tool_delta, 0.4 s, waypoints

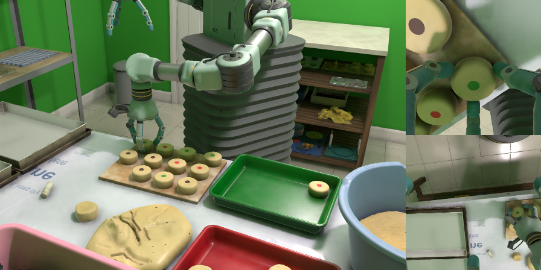R -250 315 1410, 0 100 0, 51 0 -86, 142, tips 0 -82 147, 71 41 147, -71 41 147. L -170 612 1157, 1 100 0, -81 1 59, 52, tips 0 34 147, 29 -17 147, -30 -17 146. Base. Camera 649, 1 45 89, 100 -2 0

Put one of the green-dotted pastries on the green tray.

R501500500500500500500 L500500502500500500479t500493498i490506497m509505497 B500500500
